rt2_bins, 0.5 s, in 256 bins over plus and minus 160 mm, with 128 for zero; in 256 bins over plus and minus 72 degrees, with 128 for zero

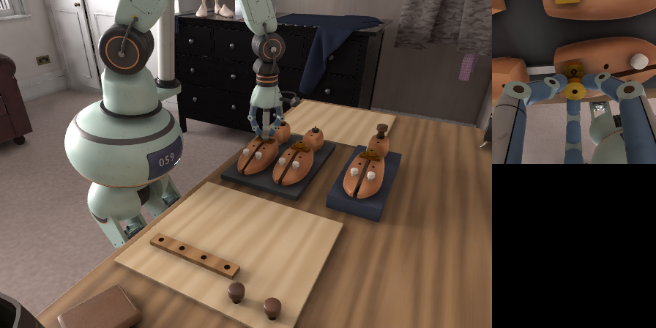R 283 191 92, 0 0 -100, -56 -83 0, 21, tips 0 -17 146, 16 10 146, -17 9 146. Base. Camera 701 -684 538, -42 76 -49, 88 48 0

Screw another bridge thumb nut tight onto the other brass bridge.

0 128 129 128 128 128 170 199 128 121 129 137 131 130 118 135 131 128 128 128
